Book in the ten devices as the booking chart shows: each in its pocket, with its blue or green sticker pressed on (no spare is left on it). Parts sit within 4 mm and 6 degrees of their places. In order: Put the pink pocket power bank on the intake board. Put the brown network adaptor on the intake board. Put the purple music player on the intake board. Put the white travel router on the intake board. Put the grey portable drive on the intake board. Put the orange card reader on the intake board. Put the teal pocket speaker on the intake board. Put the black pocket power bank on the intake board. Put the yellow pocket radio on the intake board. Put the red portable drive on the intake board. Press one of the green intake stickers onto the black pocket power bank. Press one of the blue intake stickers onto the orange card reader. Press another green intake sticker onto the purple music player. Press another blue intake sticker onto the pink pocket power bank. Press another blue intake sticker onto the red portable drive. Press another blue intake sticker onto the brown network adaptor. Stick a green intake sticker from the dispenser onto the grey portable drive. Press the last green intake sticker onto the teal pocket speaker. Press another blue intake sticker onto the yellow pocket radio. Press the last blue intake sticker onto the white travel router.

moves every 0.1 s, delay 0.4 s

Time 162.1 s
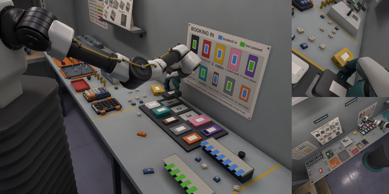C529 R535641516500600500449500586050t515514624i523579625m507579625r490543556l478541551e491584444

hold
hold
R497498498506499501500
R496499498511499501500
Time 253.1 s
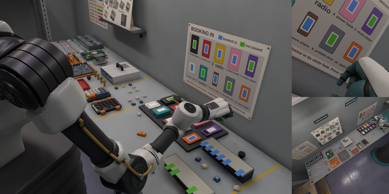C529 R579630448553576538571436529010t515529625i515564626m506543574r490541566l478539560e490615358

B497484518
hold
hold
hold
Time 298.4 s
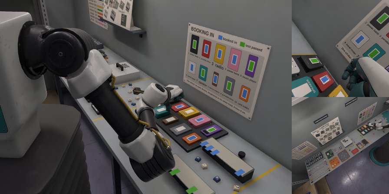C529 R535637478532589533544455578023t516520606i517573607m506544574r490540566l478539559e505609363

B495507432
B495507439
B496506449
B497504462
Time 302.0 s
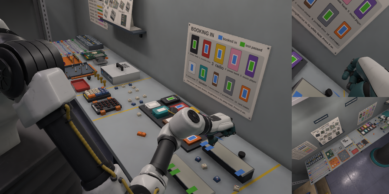C529 R570629415544589516573455551024t516520606i517573607m506544574r490540566l478539559e493606324

Rt501499504i499504506
Rt501491513i498513515
Rt501480517i498529514
Rt496473512i500526509
Rt499479505
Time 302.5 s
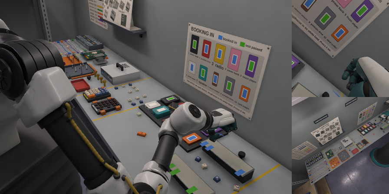C529 R570627415544589516573455551024t516520606i516573608m506544574r490540566l478539559e495605324

Rt499487499
Ri500501500
hold
hold
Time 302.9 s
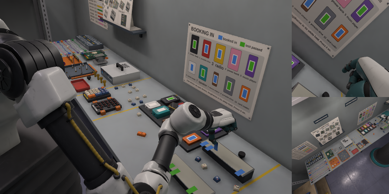C529 R570627415544589516573455551063t515496624i515604624m506544574r490540566l478539559e495605324

hold
hold
R493499514502500499500t499510502i500494502
R486500527504499499500t499517502i500488502
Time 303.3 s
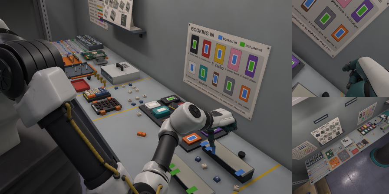C529 R570627415544589516573455551071t516488623i515606624m506544574r490540566l478539559e495605324

R480501539505499499500i500485501
R478502543506499499500t500511500i500488500
R477502545506498498500t500508499i500490499
R477502544507498498500t500510499i500488500
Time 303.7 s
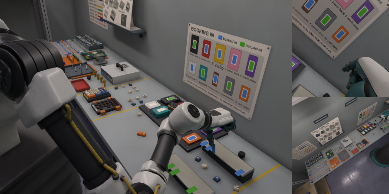C529 R569627418544588518573453550065t515493624i515603625m506544574r490540566l478539559e493606325

R477502544507498498500t500512500i500488500
R476502544507498499500t500511500i500487500
R477501544507498498500t500509500i500488500
R477501544507498498500t500508500i500488500
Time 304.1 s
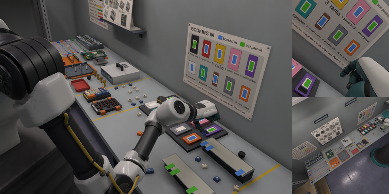C529 R560628435545585525571448548041t515509624i515586625m506544574r490540566l478539559e481617343

R477502544507498499500t500509500i500495500
R477503543507498499500t500501500i500498500
R477506542507499498500t501503499i501495499m500500499r500500499l500500499
R479510539506499498500t500503500i500498500m500500501r500500501l500499500
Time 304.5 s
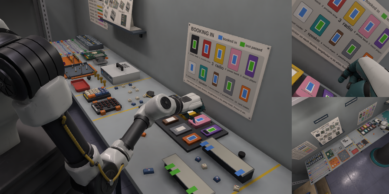C529 R551629453547582534569442544021t515521624i515570625m506544574r490540566l478539559e469621360

R484519528505498499500t500504499i500497499m500500499r500500499
R490524515t500504500i500498500m500500498r500501498l501500498
R494520504t500501500i500499500m499500500r500501500l501500500
R494509498t500502500i500498500m500500499r500500499l501501499
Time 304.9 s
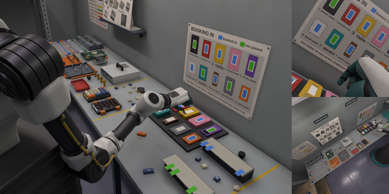C529 R542631470548577542567437540012t515526624i516564625m506544574r490540566l478539559e461620372

R491503494t500499500i499502500m500500502r500500502l500500502
R487502492l500500501
R487502492499500502500r500500501
R488502493497501505500
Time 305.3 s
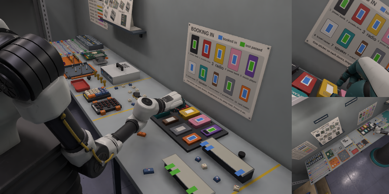C529 R539639476547576545566436539008t515530624i516562625m506543573r490541565l479539558e461619376

R492501495495501510500
R494502496492500514500
R496503498490500517500
R496503500489500518500
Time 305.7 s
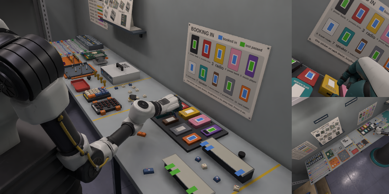C529 R534641473546577545567437539009t515529624i515564625m506543574r490541566l479539560e458621373

R498503500489500519500
R499503500489500519500
R500503500489500519500
R499503500489500519500
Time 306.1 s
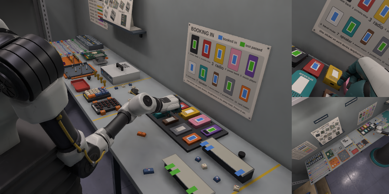C529 R532643471530589535578456545009t515529624i515564625m506543574r490540566l479539560e454620377

R499503500489500519500
R500502500489500519500
R500501500493500513500
R500499500
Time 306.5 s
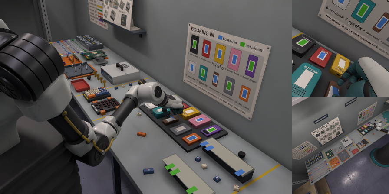C529 R531646471505598521586485549009t515529624i515564625m506543574r490540566l479539560e460616384

R499499499499500501500
hold
hold
R499498500
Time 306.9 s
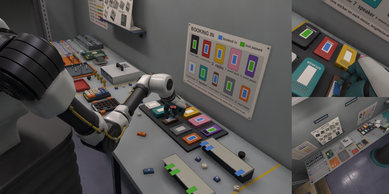C529 R531647471484598509586509550009t515529624i515564625m506543574r490540566l479539560e469611391

hold
hold
hold
hold
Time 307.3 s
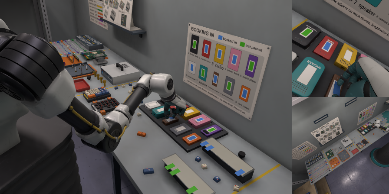C529 R531647471484598509586510550009t515529624i515564625m506543574r490540566l479539560e469611391

hold
hold
hold
R498501499
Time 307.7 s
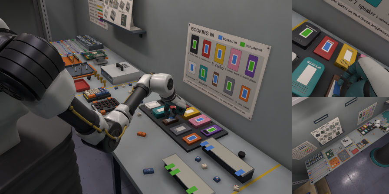C529 R531647471484598509586510550009t515529624i515564625m506543574r490540566l479539560e469611391

R497504499500500501500
R498504500497500505500
R500503500495500509500
R501504500493500512500t500504500i500498500m500500498r500500498l500500499
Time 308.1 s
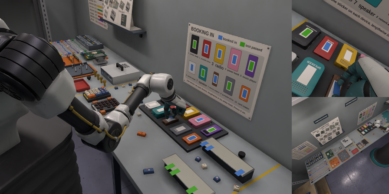C529 R531647471484598509586510550009t515529624i515564625m506543574r490540566l479539560e469611391

R501504500493500512500m500500497r500500497l500500497
R499505499494500509500i500499500m500500497r500500497
Rt500498500i499504501m500500502r500500502l500500501
R495498497i499506502m500500502r500500502
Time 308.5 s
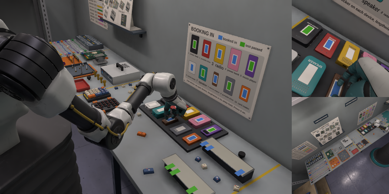C529 R530648471477597505585518549009t515529624i515562624m506543574r490540566l479539560e471609393

R494491496i499507502m500500502r500500502
R492492495i499507502r500500501
R491496495i499503501
R493504496i500499500
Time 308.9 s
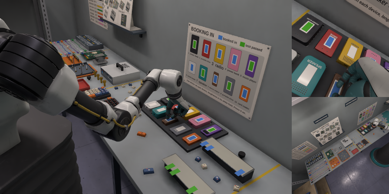C529 R531648471468595499583528548005t515531624i516559624m507543573r490540565l478539558e476604397

R496509498
R498509499
R497506498
R497498498
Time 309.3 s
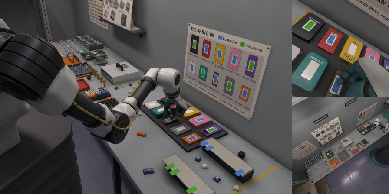C529 R528647469467595499583529548010t515530624i515566626m507543574r490540566l478539559e475606396

R497491499500500500500i499505501
R498485500501499493500i499505501
R498480502502498485500i499502500
R498479502502498480500
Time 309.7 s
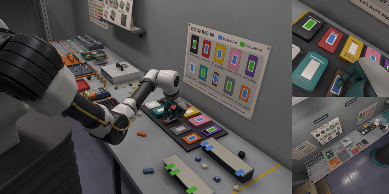C529 R528648469468595499583528548007t515529624i516560624m507543574r490540566l478539559e474606395

R498480502503498479500i500499500
R499482502503498480500
R499484501502498482500
R499489501501499488500
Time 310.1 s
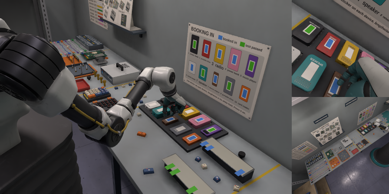C529 R528643470480598501585517550010t515529624i515565625m507543574r490540566l478539559e471608395

R499495500
hold
hold
hold
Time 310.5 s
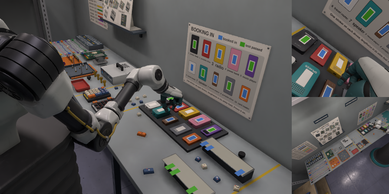C529 R529637471506600504585493552009t515529624i515564625m507543574r490540566l478539559e462611393

Rt500496501i500506501
Rt500485502i499517502
Rt500471502i498529501
Rt500467499i499532498
Rt501475498i501519498
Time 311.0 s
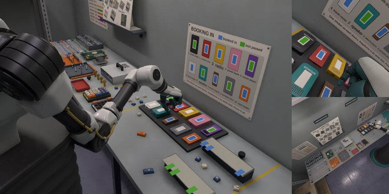C529 R529636471508600504585491552009t515529624i515564626m507543574r490540566l478539559e460612393

Rt501485497i502513497
Rt500493498
hold
hold
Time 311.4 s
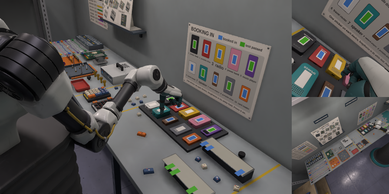C529 R529636471508600504585491552057t515499626i514597626m507543574r490540566l478539559e460612393

R501498485501499498500t500504501i500494501
R504498470502499495500t500515501i500488501
R505499455502499493500t500515500i500488501
R505498448502499492500t500512496i500492498
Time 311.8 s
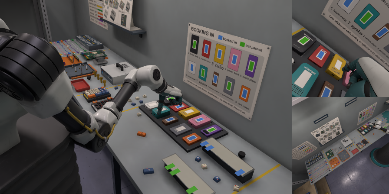C529 R529636471508600504585491552071t515489623i515605624m507543574r490540566l478539559e460612393

R503499443502499492500t500509491i500491489
R501499443502499491500t500511484i500488483
R498499443502499492500t501510486i501489485
R496499443502499492500t500508493i500494495
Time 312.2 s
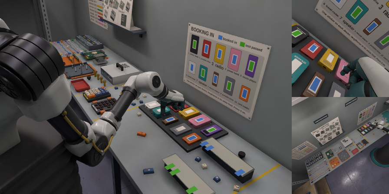C529 R532636458514599507584484553050t515503624i515592626m507543574r490540566l478539559e459617384

R493500443502500492500t500502499i500499500m500500499r500500498l501500499
R490500443502500492500t500502499i500498499m500500501r499500500l501500500
R488499444502499493500t500502498r500500501
R486499444502499493500m500500501r500500501l500500501
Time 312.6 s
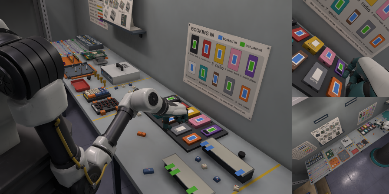C529 R533636435525596510580473553030t516516608i516577609m507543574r490540566l478539559e458623360

R484499445502500494500t500500499i500498499
R483500447501500494500t500501500i500496499m500500498r500500498l500500499
R484500454501500495500i500499500m499500500r500500499l501500500
R487500465501499496500t500502499i500498499m500500499l500500499
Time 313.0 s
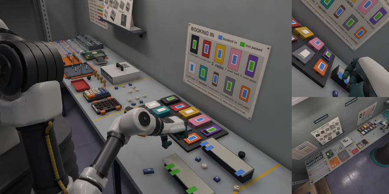C529 R530636413535593514577463553025t516519607i516575608m507543575r490540566l479539559e457621329

R492500481t501501500i500501500m500500501r500500501l500500501
R497500494500500499500
hold
hold
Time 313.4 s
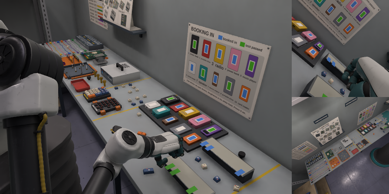C529 R524636392542589516573456552023t516520607i517573608m506543574r490540565l479539559e460605299

hold
hold
hold
R500500503
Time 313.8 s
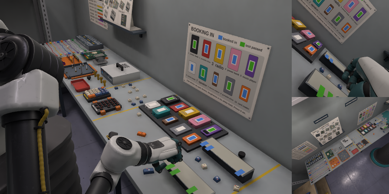C529 R523636389543589517572455552023t517521607i517573608m506543574r490540566l479539560e463597291

hold
hold
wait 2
B499500495
B499500490
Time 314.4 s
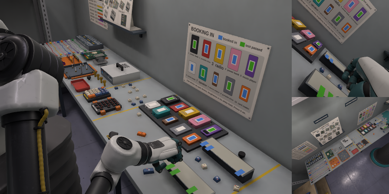C529 R524636389543589517572455552023t517521607i517573608m506543574r490540566l479539560e463598292

B499500491
hold
R500499502
hold
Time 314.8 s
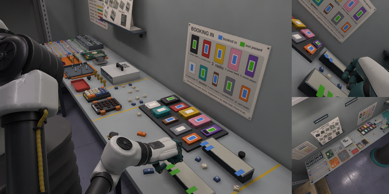C529 R524637388543589516573455551023t517521607i517573608m506543574r490540566l479539560e462598291

hold
hold
hold
R501508503
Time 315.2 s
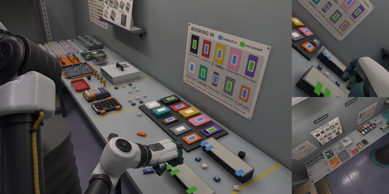C529 R524636386544589516573455551023t517521607i517573608m506543574r490540566l479539560e461598290

R502517504
R503522504
R503521504
R503519503
R503516504
